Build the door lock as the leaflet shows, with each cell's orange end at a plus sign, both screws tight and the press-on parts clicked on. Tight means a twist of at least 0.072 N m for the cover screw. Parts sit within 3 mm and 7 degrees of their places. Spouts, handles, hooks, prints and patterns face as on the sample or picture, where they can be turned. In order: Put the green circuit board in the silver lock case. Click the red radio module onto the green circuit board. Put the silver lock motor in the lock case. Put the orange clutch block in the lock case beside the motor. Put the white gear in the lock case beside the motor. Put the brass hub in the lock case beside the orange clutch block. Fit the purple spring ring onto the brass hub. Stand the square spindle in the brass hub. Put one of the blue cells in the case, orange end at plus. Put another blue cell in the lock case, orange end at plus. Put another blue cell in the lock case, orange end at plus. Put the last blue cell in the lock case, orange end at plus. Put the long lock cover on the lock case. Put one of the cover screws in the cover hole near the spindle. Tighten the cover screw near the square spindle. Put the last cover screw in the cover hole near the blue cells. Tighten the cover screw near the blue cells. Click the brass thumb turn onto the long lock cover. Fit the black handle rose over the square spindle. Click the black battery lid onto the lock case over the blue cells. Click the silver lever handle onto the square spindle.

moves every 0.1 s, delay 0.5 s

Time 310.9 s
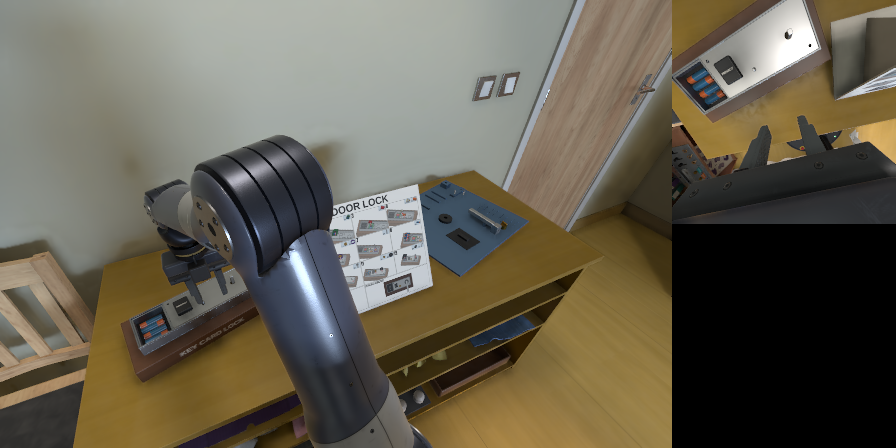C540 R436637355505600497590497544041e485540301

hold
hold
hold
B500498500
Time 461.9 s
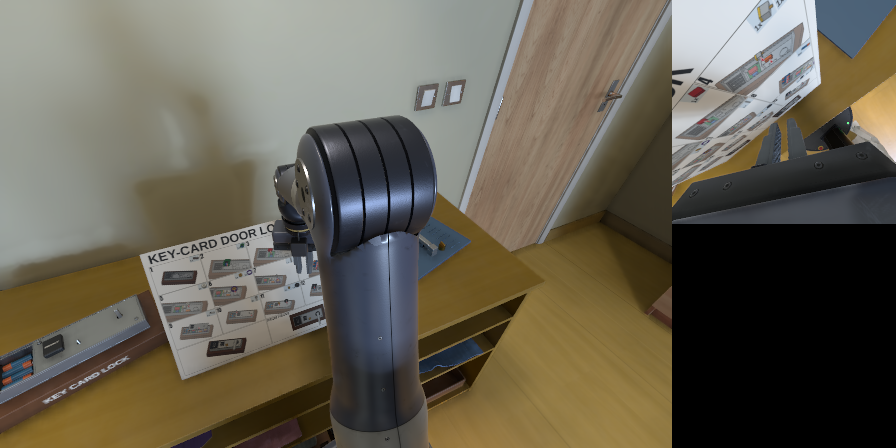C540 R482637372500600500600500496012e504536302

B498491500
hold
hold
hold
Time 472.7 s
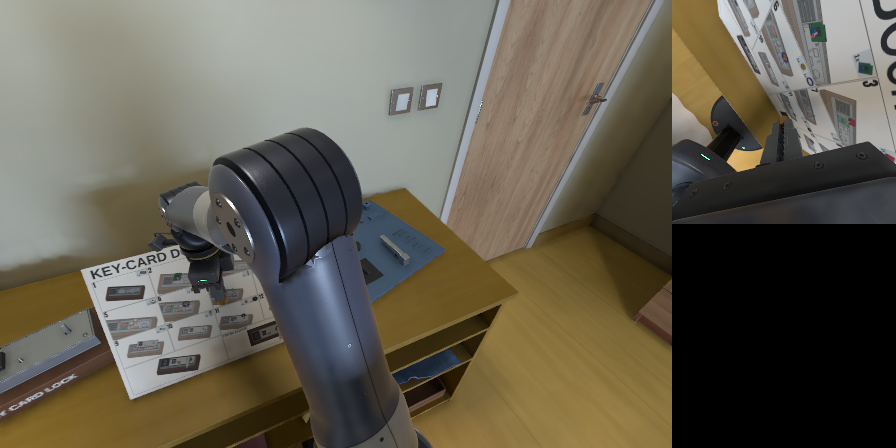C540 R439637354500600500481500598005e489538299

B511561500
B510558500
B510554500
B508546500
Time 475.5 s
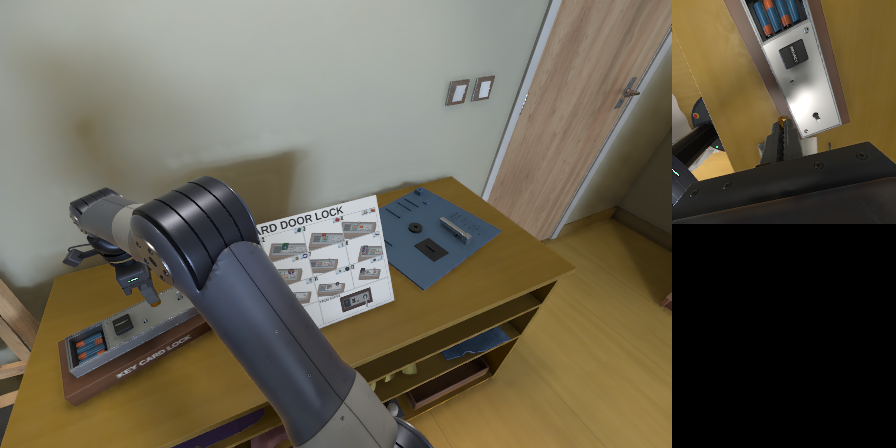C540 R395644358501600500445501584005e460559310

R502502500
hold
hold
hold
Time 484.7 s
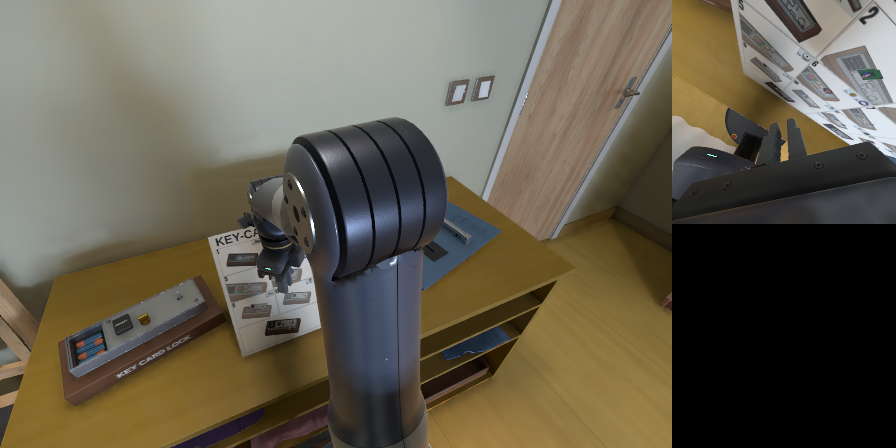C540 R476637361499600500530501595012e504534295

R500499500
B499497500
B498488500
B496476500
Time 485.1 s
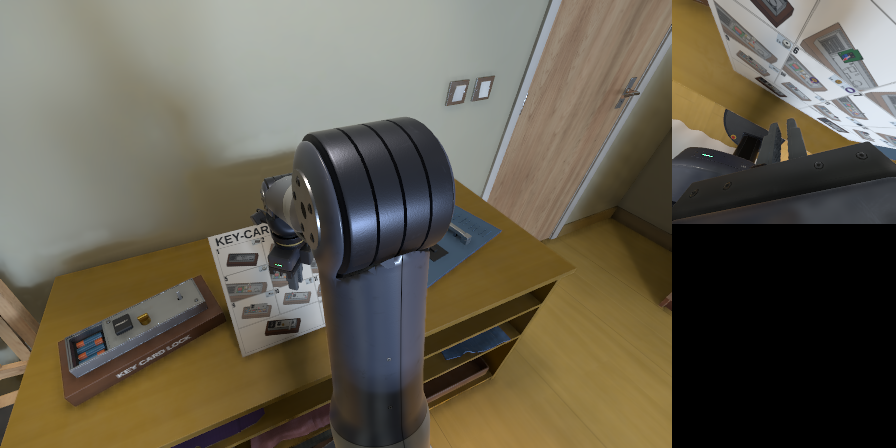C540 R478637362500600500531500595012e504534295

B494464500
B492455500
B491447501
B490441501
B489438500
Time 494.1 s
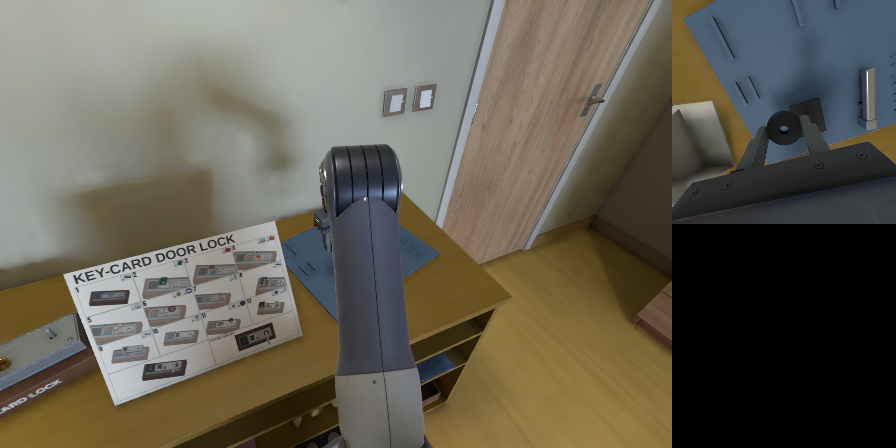C540 R499654408500600501583499556046e506553331

R487481462500496500500
R489485469500497500500
R494491483
R498497495
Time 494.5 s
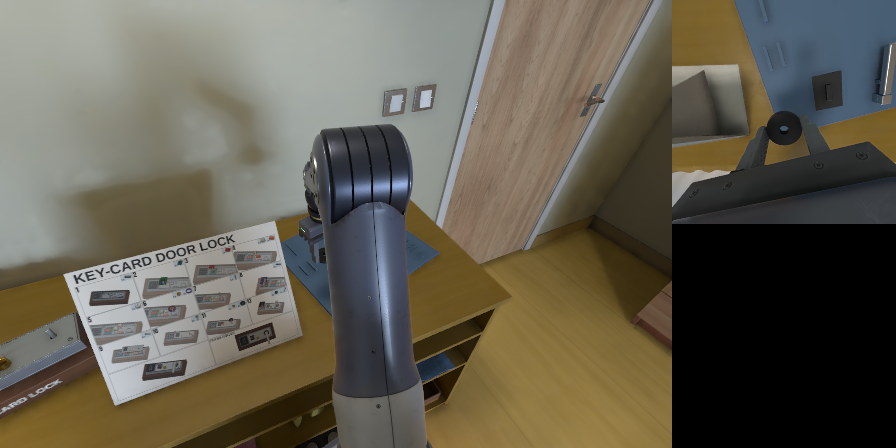C540 R492646391500600501578499562046e505544319

R500500500
hold
hold
hold
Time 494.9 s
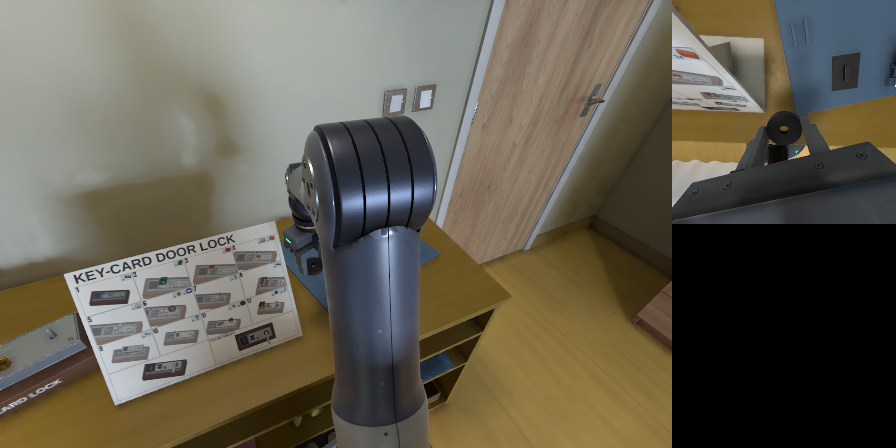C540 R486637374500600501574499568046e505536303

R501500500
R501500501
hold
hold
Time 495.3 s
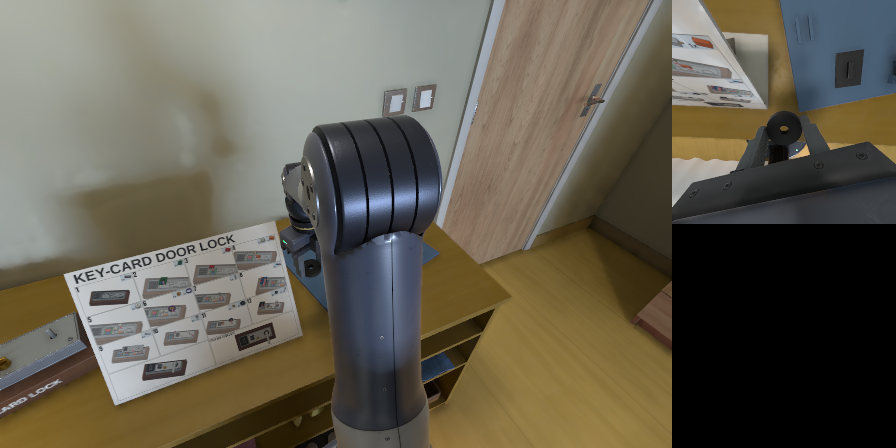C540 R485637374500600501574499568046e505536303

hold
B501504500
B502514500
B505527500
B507540500
B509551499
B510557499
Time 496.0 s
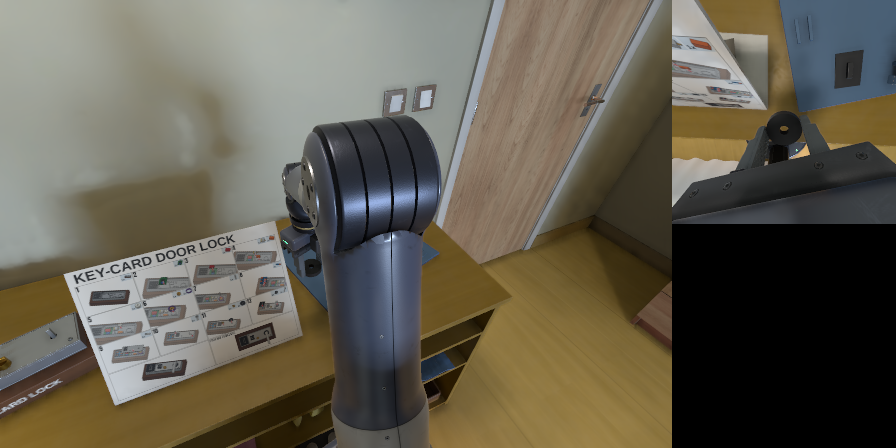C540 R486637374500600501574499568046e504536303

B510558500
B510556500
B509550499
B507541499
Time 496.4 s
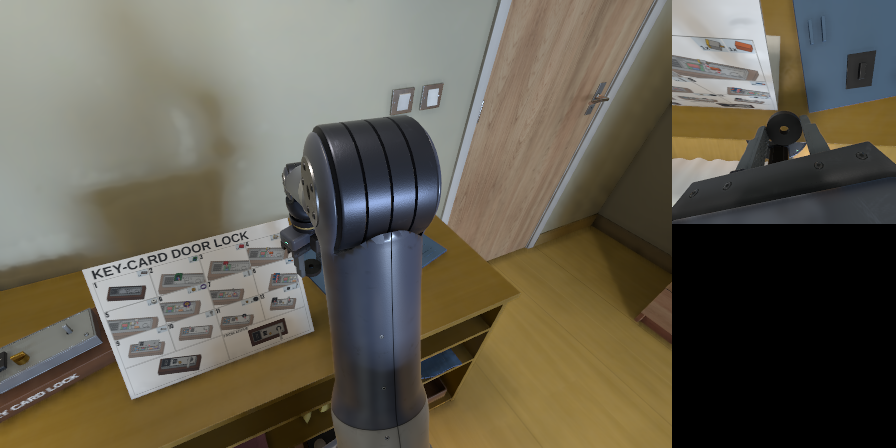C540 R485637374500600500574500568046e501536301

B505528500
B503515500
hold
hold
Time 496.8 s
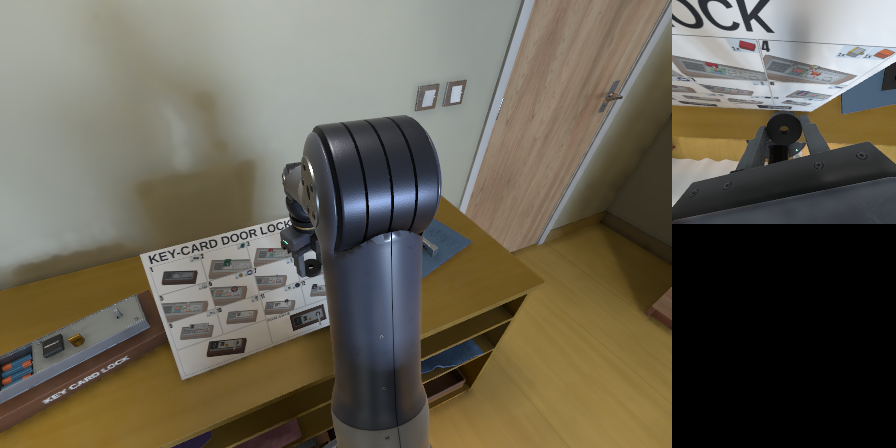C540 R486637374500600501574499568046e505536303

hold
hold
R499499499
R492500496
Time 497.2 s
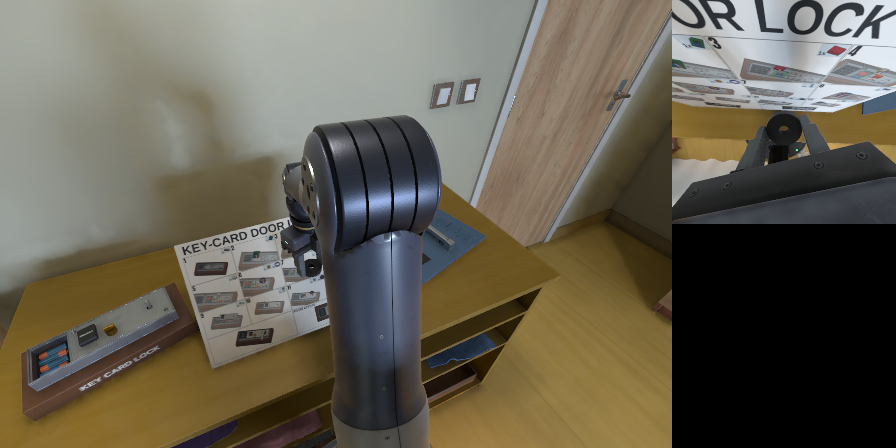C540 R486637374501600501574499568046e506536303

R483500492500499500500
R470499486500497500500
R460499481500496500500
R453499479500495500500
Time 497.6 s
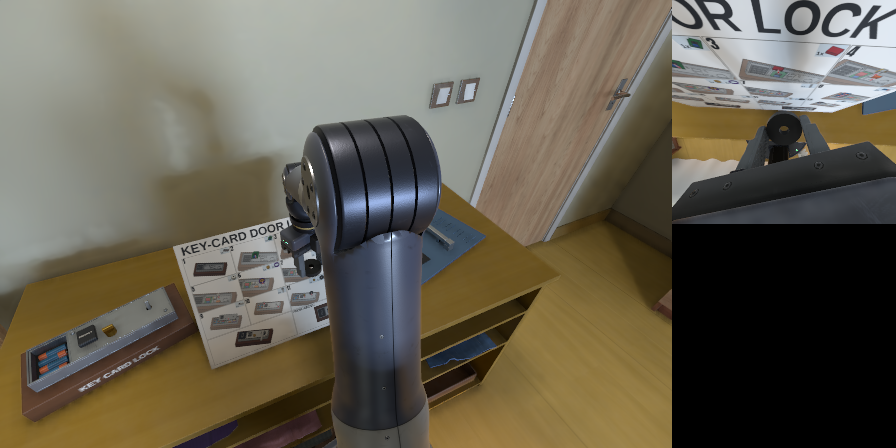C540 R486637374500600501574499568046e505536303

R451500478500495501500
R450500477500495501500
R450499477499494501500
R450499478499493501500
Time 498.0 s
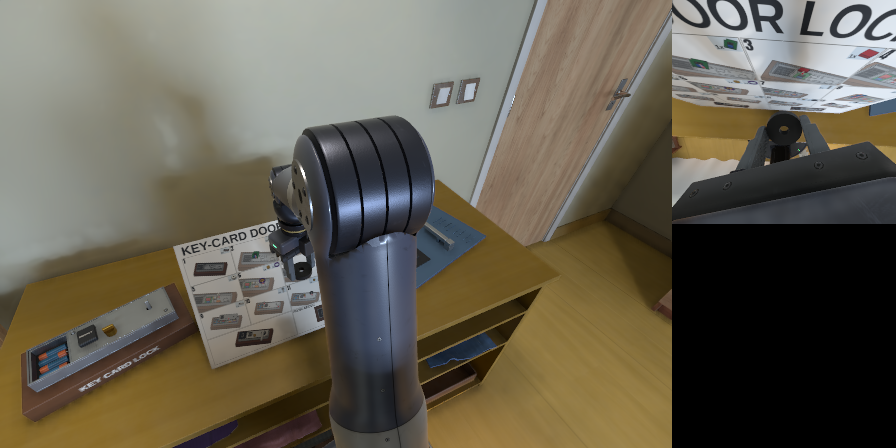C540 R478637371501600501572499569046e503536302

R450500478500493501500
R449500478500494500500
R450499478500494500500
R449499479500493501500
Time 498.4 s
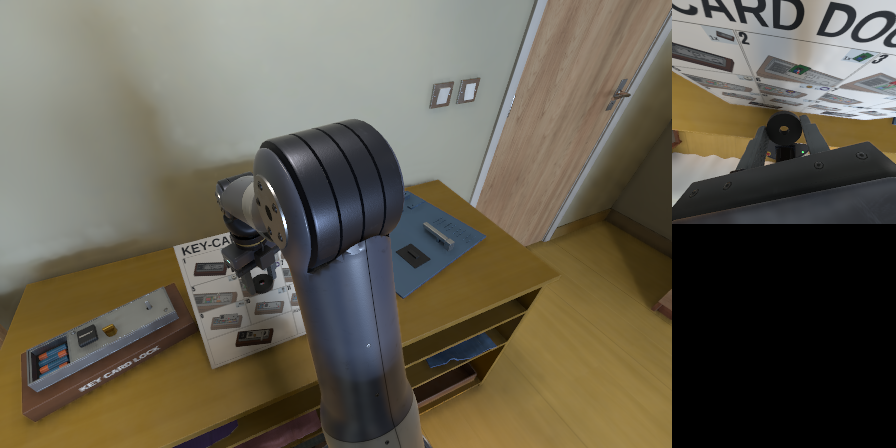C540 R453637360501600501566499575046e494537299

R450500481499493501500
R448503489499493501500
R448505499500494501500
R452509514500494501500
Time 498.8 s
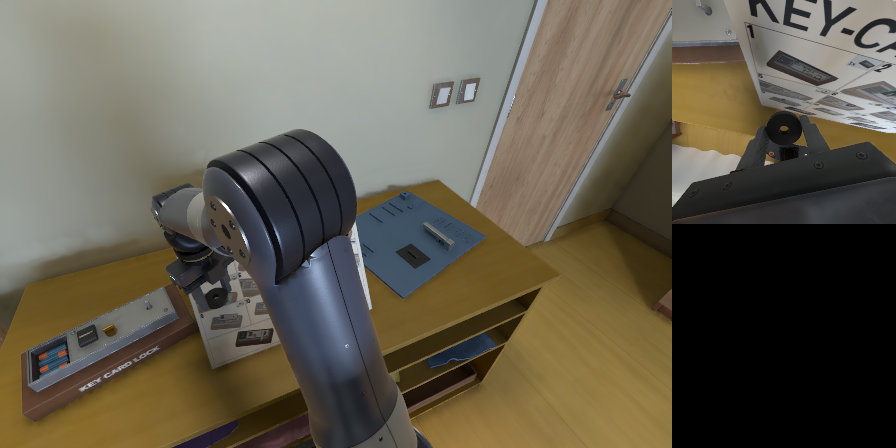C540 R431637351501600501558499581046e484540299

R458512528500494501500
R466515539500495501500
R473517543500495501500
R480521538500496500500
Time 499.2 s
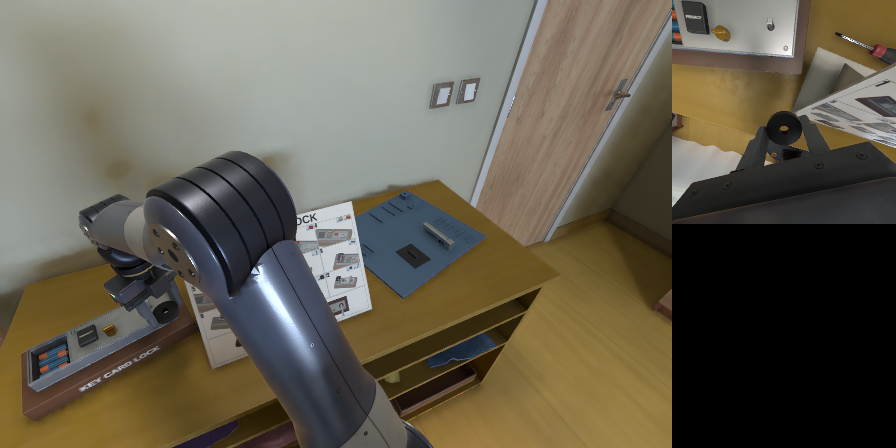C540 R408638345500600500549500587046e470547301

R485523529501497500500
R492521516501498501500
R499516506
R502508501
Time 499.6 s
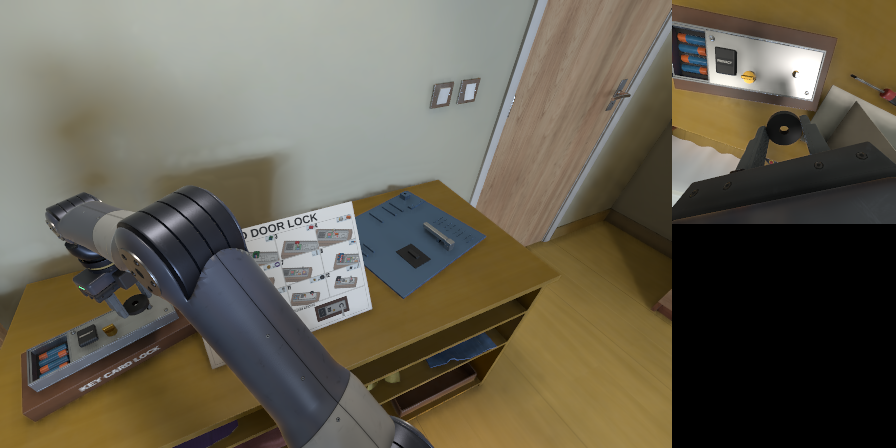C540 R390644358500600500542500591046e456564313

hold
hold
hold
hold
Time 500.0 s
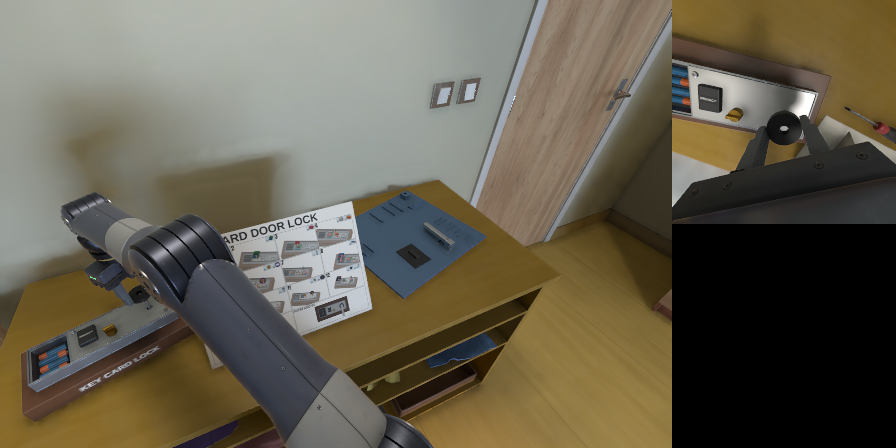C540 R385654368500600500538500592046e451575319

hold
hold
R502498500
hold
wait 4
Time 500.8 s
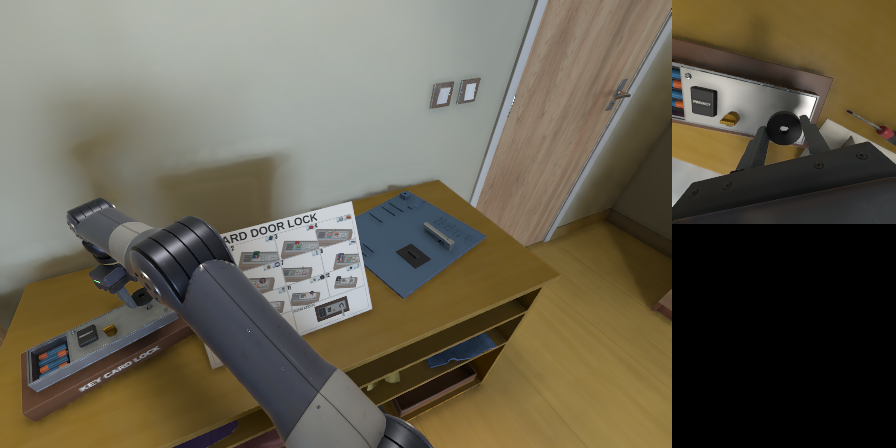C540 R385655368500600500538500592046e451575319

hold
R502501499
R502502499
R501502500
R501503500
R501503500
R501503500
R501503500
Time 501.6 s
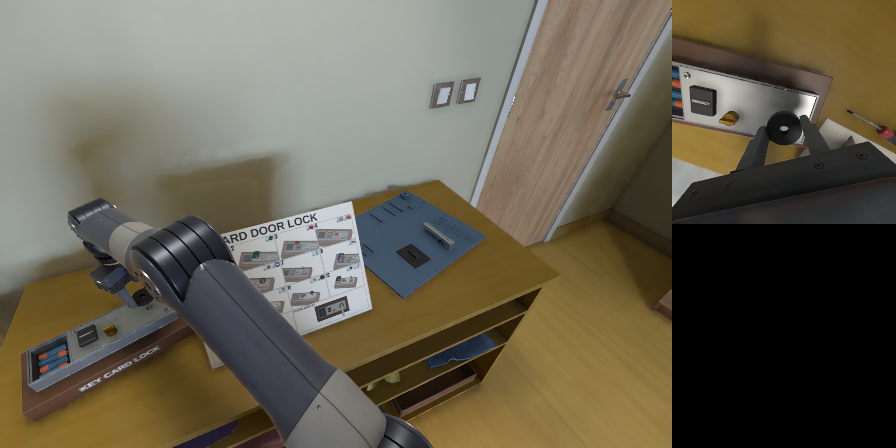C540 R385656368500600500538500592046e451575319

R502503500
hold
hold
hold
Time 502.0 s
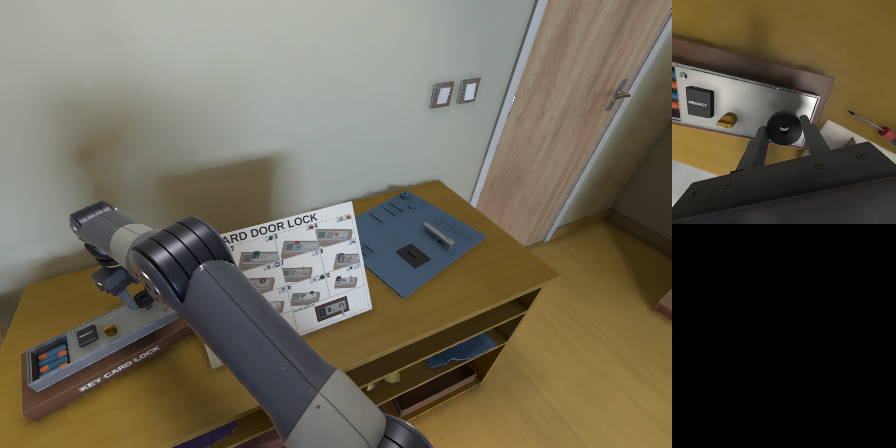C540 R385657368500600500538500592046e451576319

R501502499
R501505500
R501506500
R501506500
R501506499
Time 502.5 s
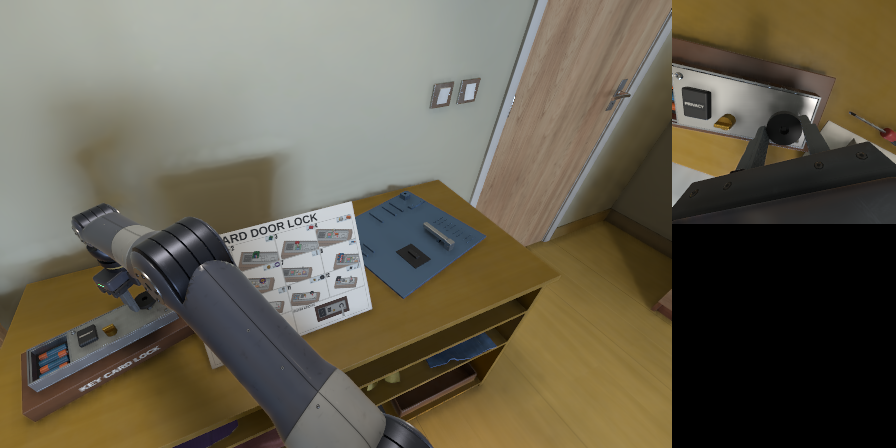C540 R385659368500600500538500592046e450576319

R501507499
R501506500
R501505500
R501502500
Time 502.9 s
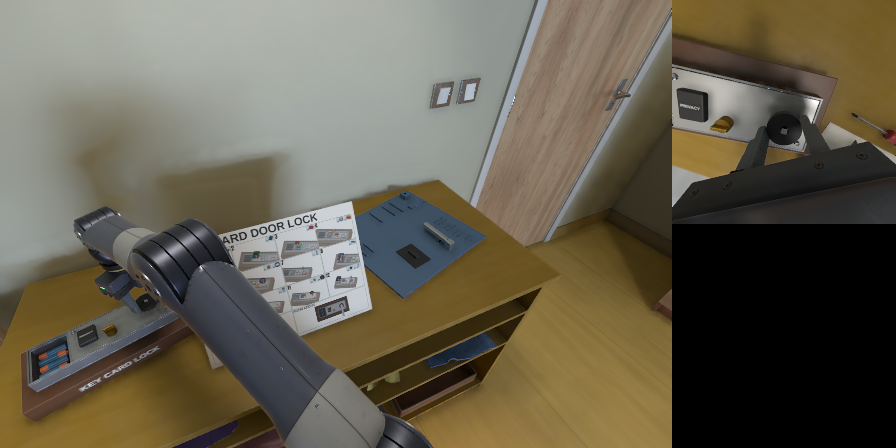C540 R385661368500600500538500592046e450577320

hold
hold
R502500500500500500510
R502500500500500500508
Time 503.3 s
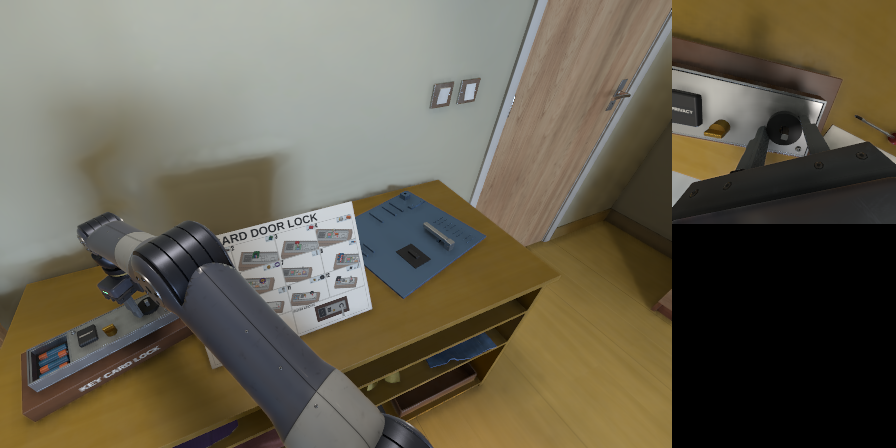C540 R385664368500600500538500592046e449579320

hold
hold
hold
hold
R501493500
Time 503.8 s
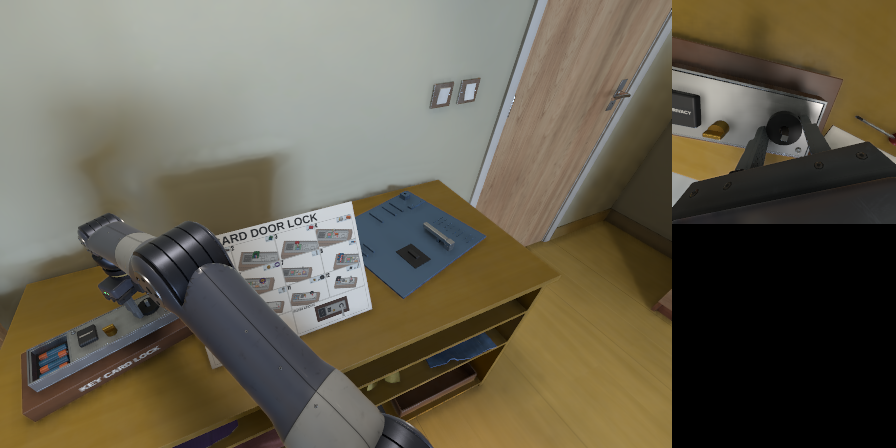C540 R385665368500600500538500592056e449579320

R501485499
R502475498
R504468494500501500500
R511464482500502500500
R520465469500502500500
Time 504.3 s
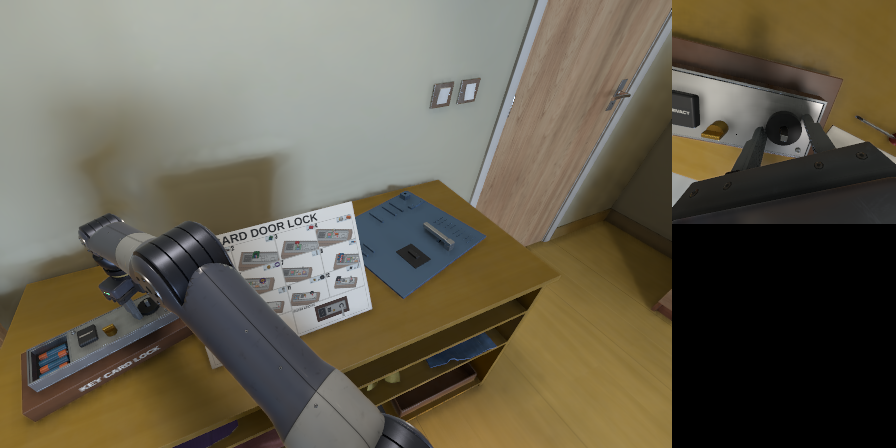C540 R385664368500600500538500592054e449578320

R525471461500503500500
R529477459500504499500
R536481464500503499500
R544484474500503500500
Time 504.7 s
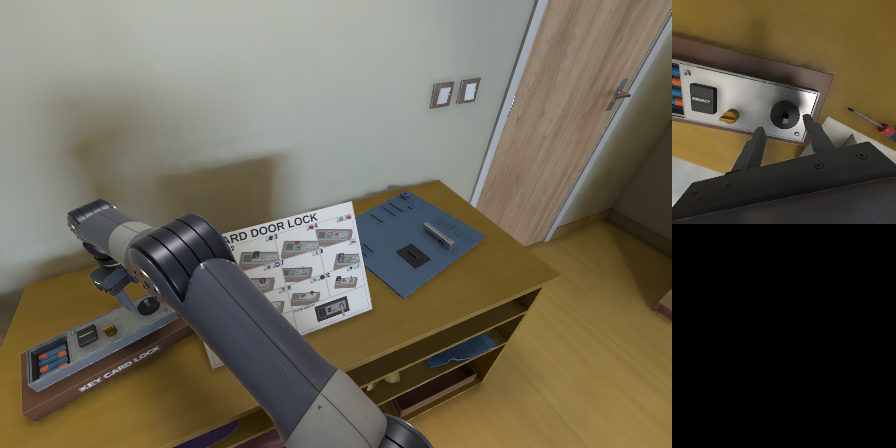C540 R387651365500600500540500592054e453570316

R551488488500504500500
R553492501499504500500
R553496512499504500500
R551498519500504500500
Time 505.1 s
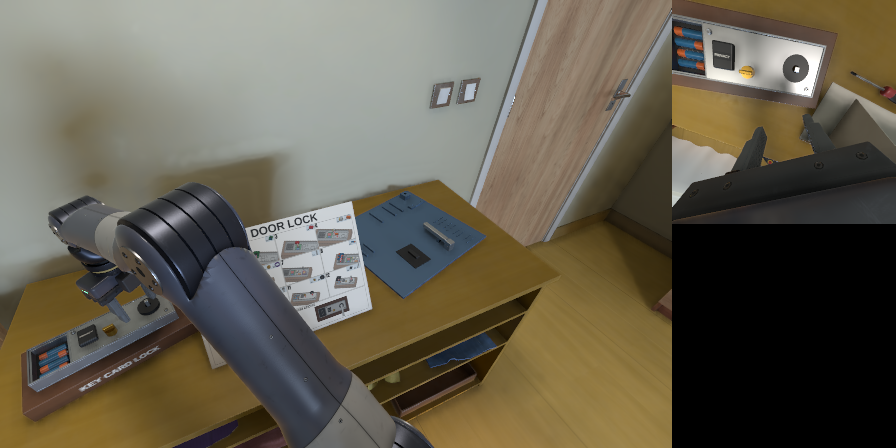C540 R397642350500600501543499590054e461555307

R551499521500504499500
R551499522500505499500
R551499522500505500500
R551499522500504500500
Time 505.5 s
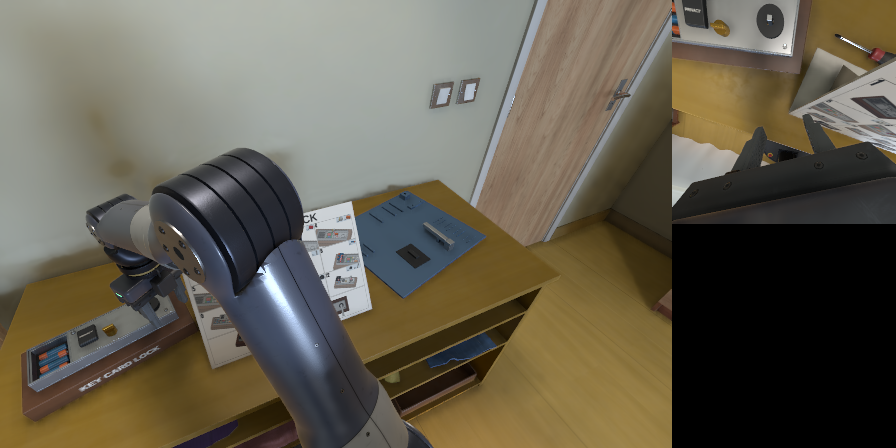C540 R418637346500600500548500588054e477542299

R550500521500504499500
R550500522500505499500
R551500522500505500500
R550499522500505500500
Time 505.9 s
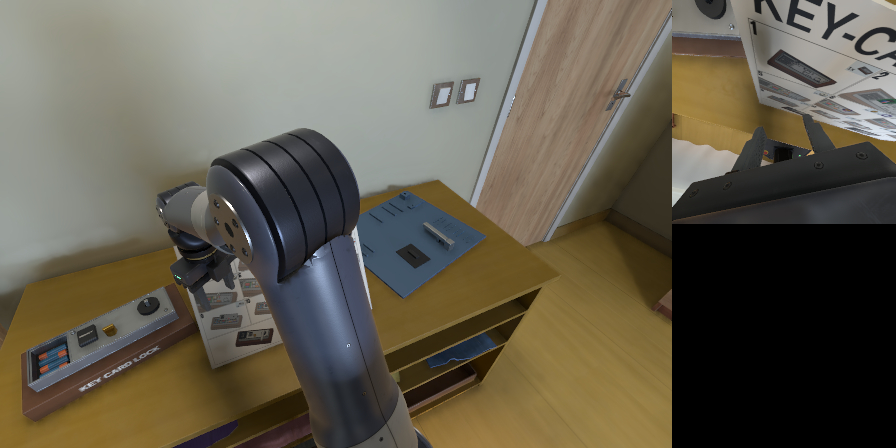C540 R444637356500600500555500583054e491537299

R550499522501505499500
R550500522501505499500
R550500522500505500500
R550500522500505500500
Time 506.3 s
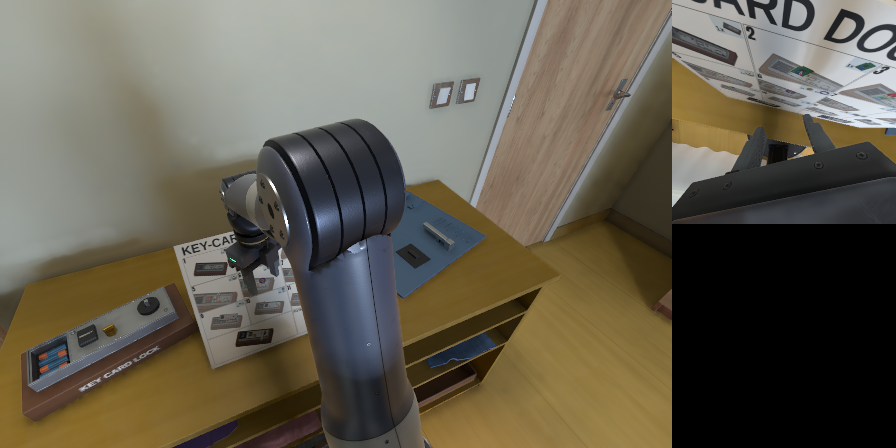C540 R466637366499600500561501579054e499536300

R551500522500505499500
R550501522500504499500
R548503524500504500500
R547506526500505500500
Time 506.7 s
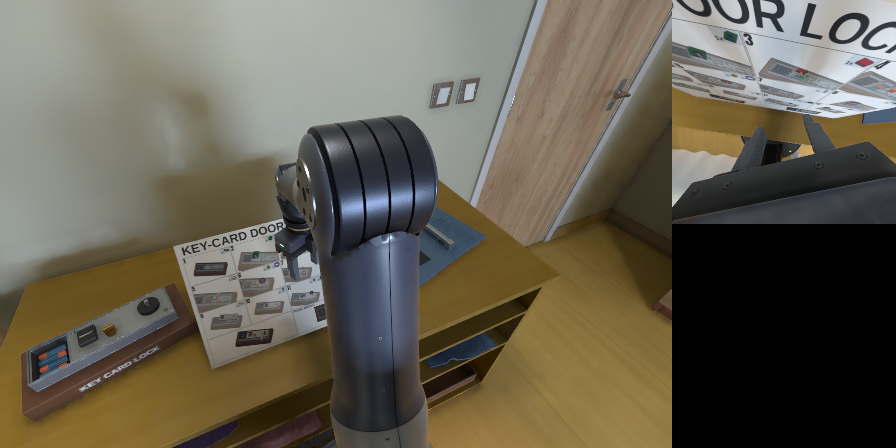C540 R485637374500600500566500575054e504536302

R546510528501505499500
R543514529501504499500
R541517531500504499500
R539520531500504500500
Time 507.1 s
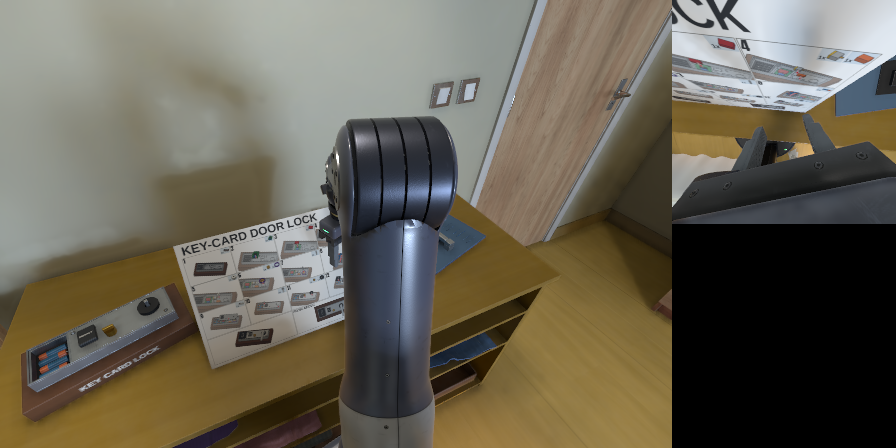C540 R510638385499600499571501570054e512539311

R537523533501504500500
R535524533501504500500
R535525533501504499500
R534525533501504499500
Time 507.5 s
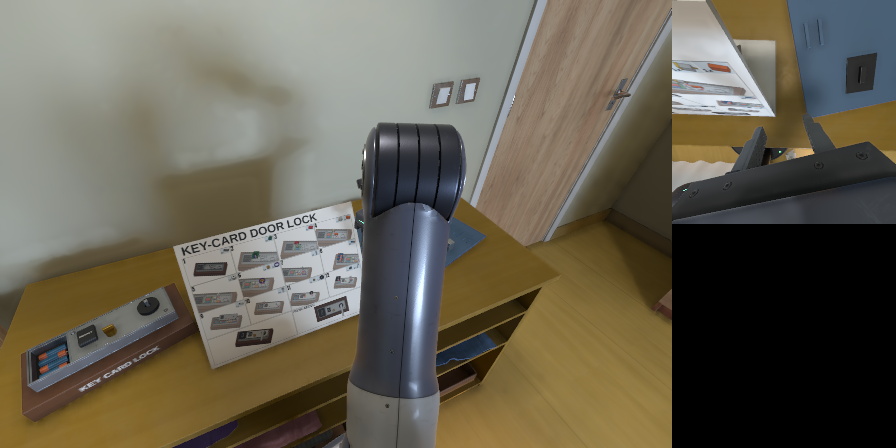C540 R529644397500600499576500565054e520546323

R533527533500503500500
R532528531500503500500
R527529525
R520528519501502499500
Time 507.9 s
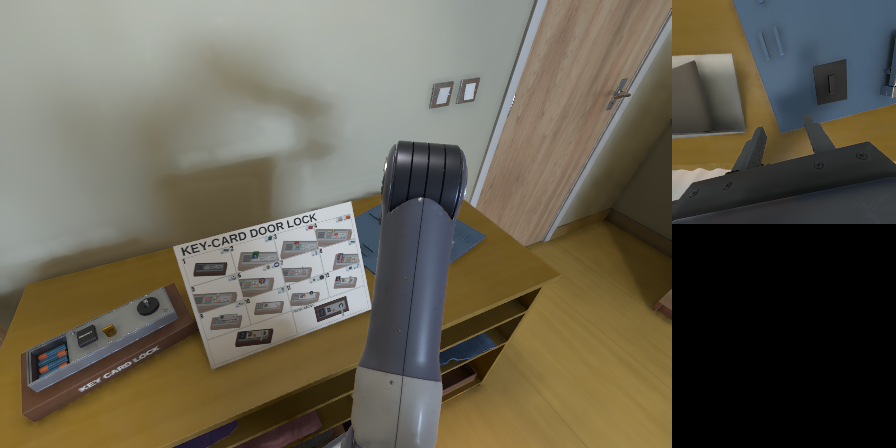C540 R544653410499600500580501561054e526556334

R510523510
R503517503
R500508500
hold
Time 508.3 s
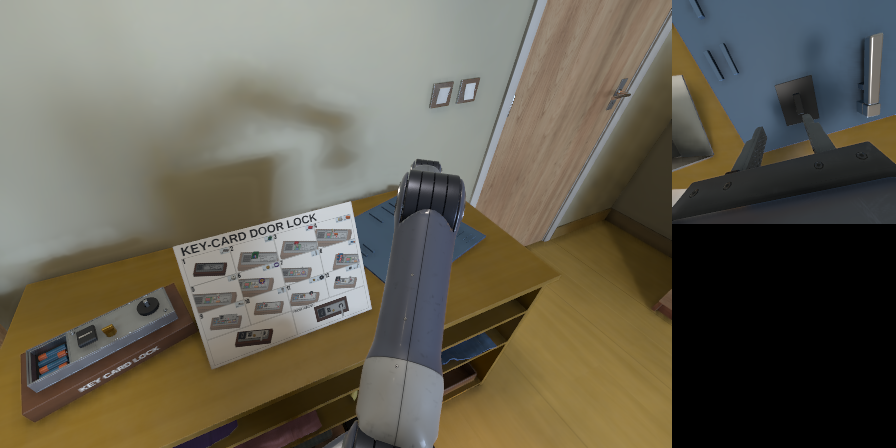C540 R560667424500600499582501557054e536578349

hold
hold
hold
hold
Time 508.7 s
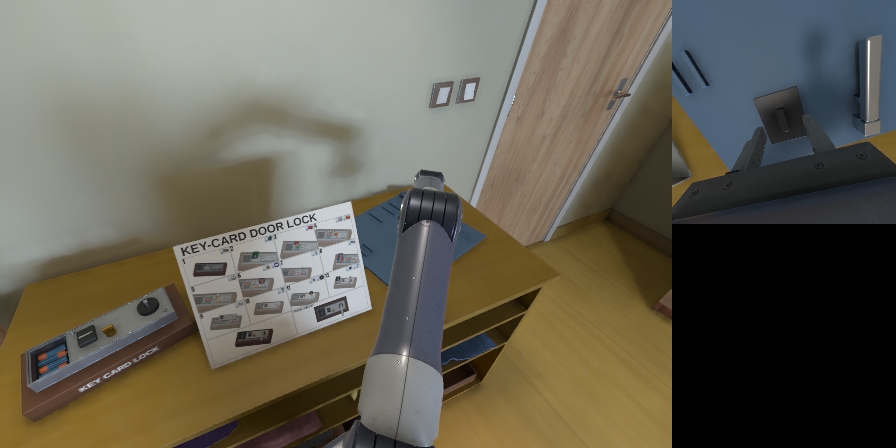C540 R563675427500600500583500556054e538585352

R499499499
R498499498
hold
hold
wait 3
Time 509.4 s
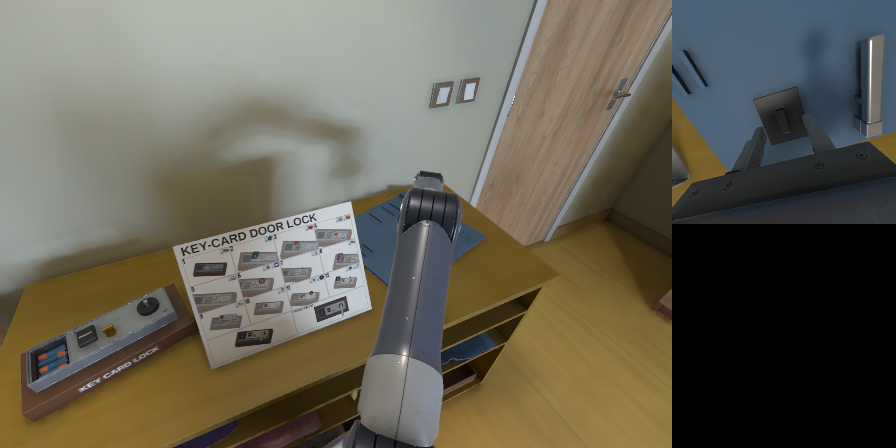C540 R562675427500600500583500556054e538585352

hold
R500503499500500500476
R500506499
R500507499
R500506499
R500507499
R500507499
R500506499
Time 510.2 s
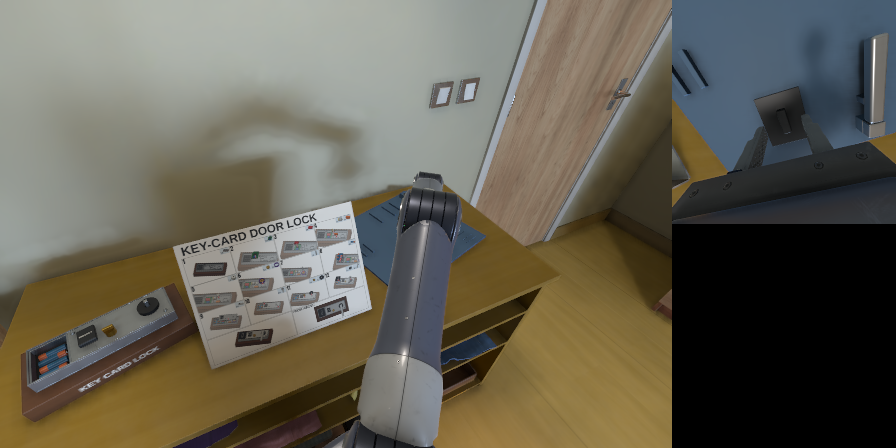C540 R562676427500600500583500556047e538585352

R500505499
R499503499
hold
hold
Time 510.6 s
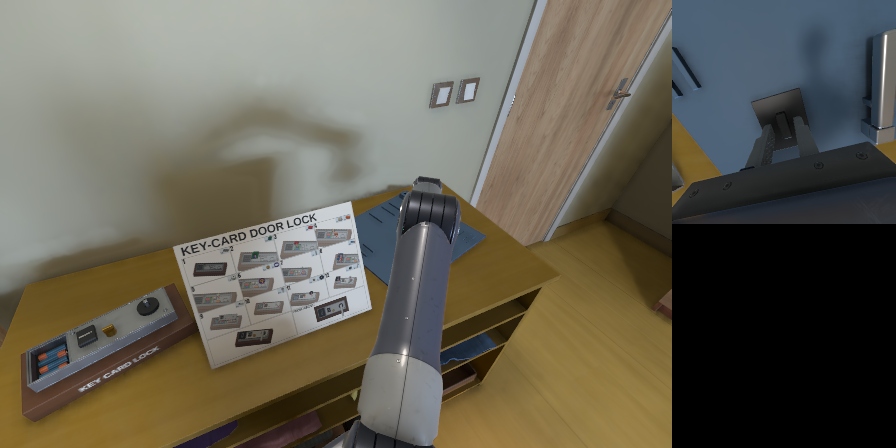C540 R562680427500600500583500556030e538587353

R500500499
hold
hold
R500500499500500501470
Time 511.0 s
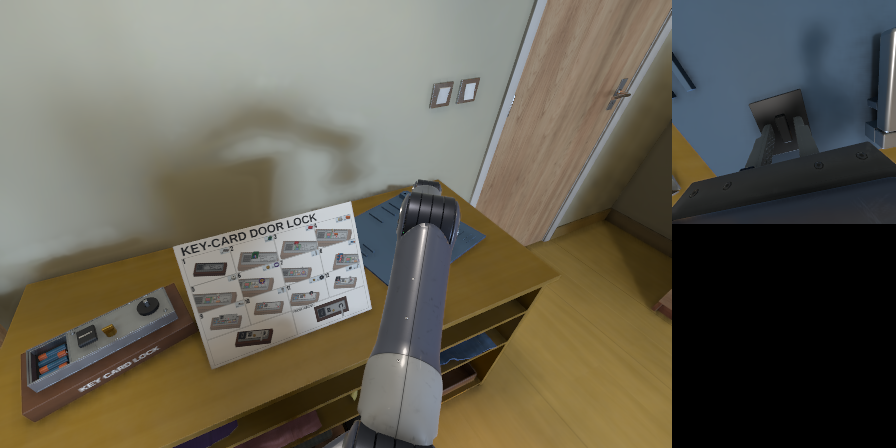C540 R562682427500600500583500556030e538588353

hold
hold
hold
hold
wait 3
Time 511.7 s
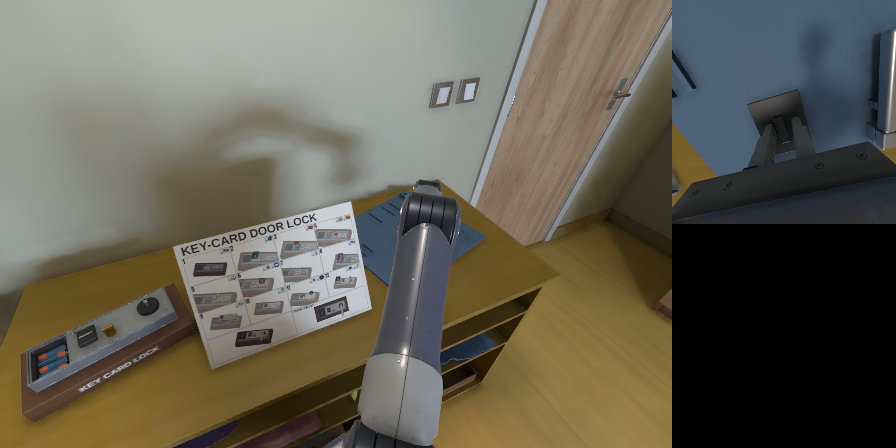C540 R562682427500600500583500556017e539588353

R500494499
R499486499
R499475498
R496467493
R490464480
R482466467
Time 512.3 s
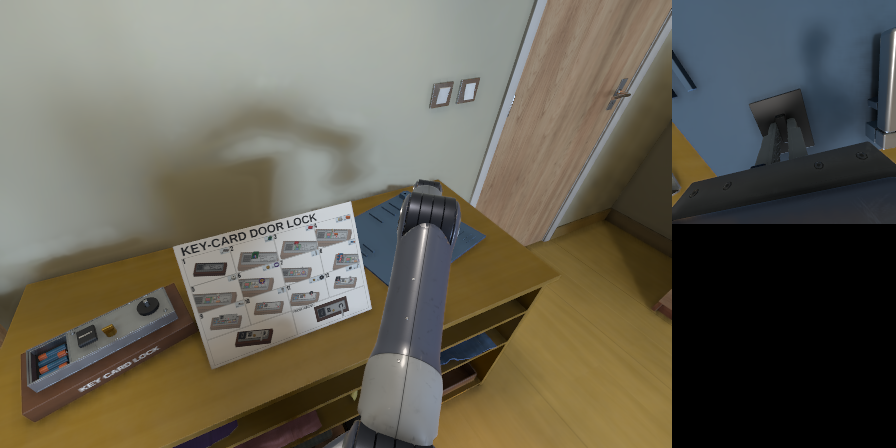C540 R562681427499600500583501556013e539588353

R477470459
R476475455500499500500
R476479454
R475480454
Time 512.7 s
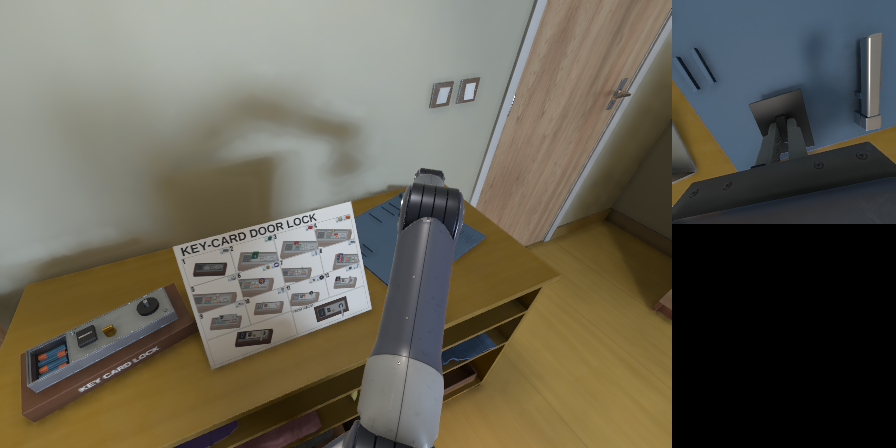C540 R560669423499600500583500556013e537577348

R475480454
R475480455499499500500
R478483460
R482486467
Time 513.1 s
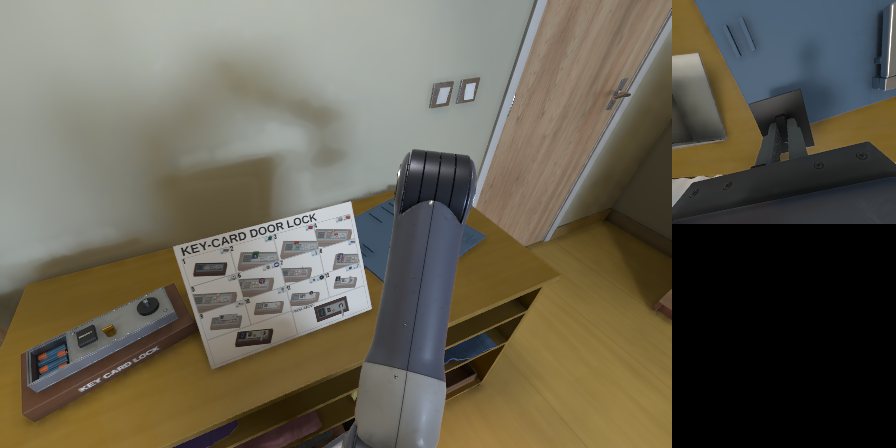C540 R550657405500600501583500556013e530556334

R490492481
hold
hold
R500500500
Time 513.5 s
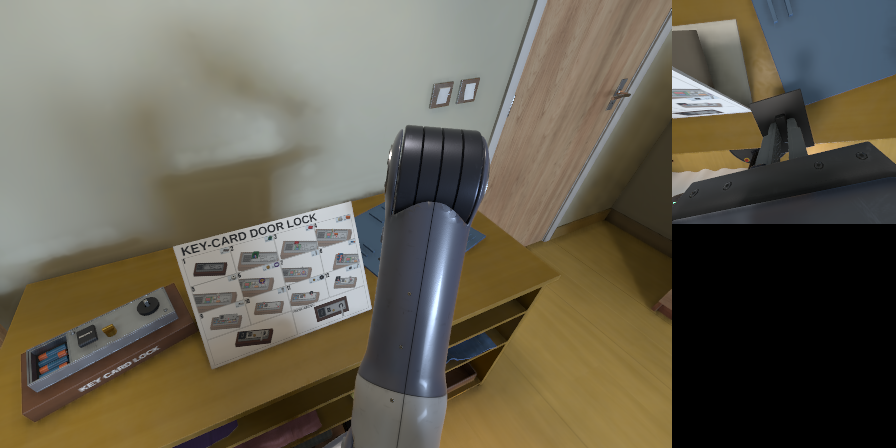C540 R540650388500600500582500557013e525545321

hold
B501508500
B504521500
B507536500
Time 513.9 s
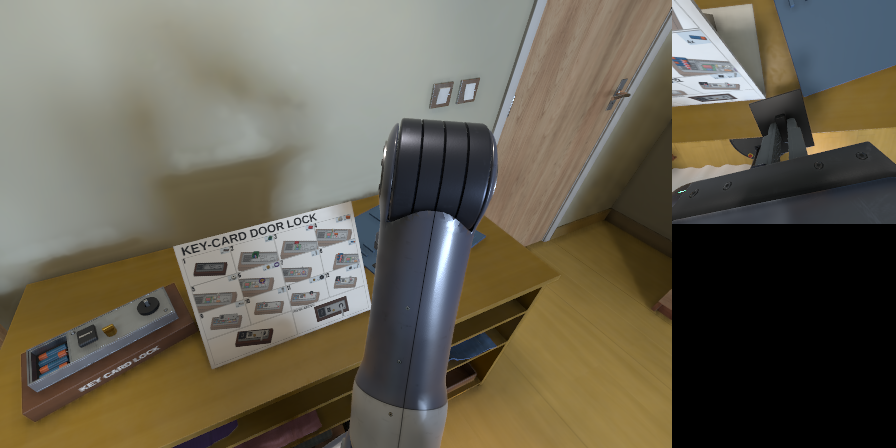C540 R536647381500600500582500557013e522540313

B508547500
B509554500
B510555500
B510553500
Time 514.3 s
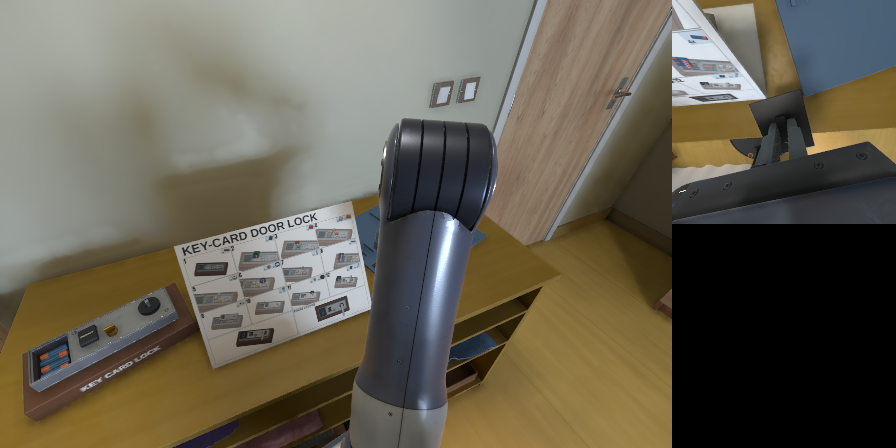C540 R536648381499600500582501557013e522541313

B508546500
B506534500
B503520500
hold
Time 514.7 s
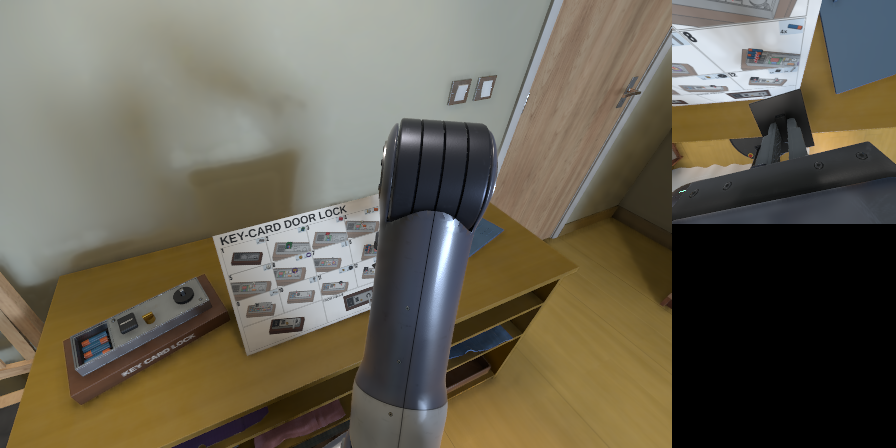C540 R536647381500600500582500557013e522540313

hold
hold
hold
hold
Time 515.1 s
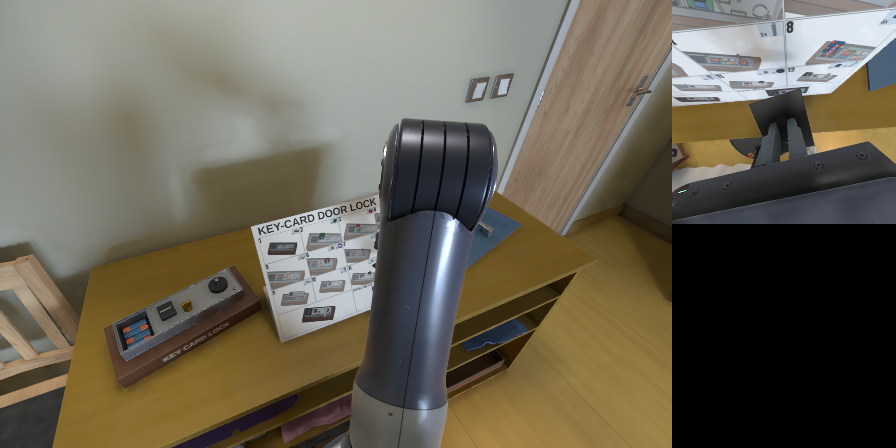C540 R537647381500600500582500557013e523540313

hold
hold
R493500496
R483500492
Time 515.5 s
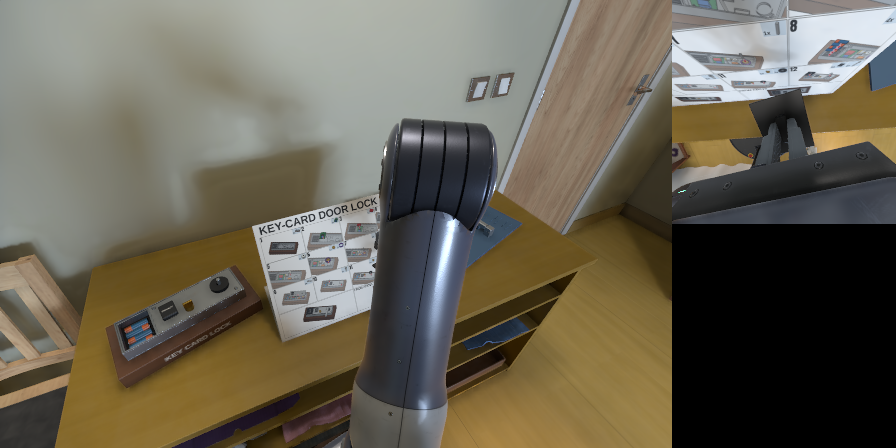C540 R536647381500600500582500557013e522541313

R472499487
R463499483
R456499480
R453499479
R453500479500499500500
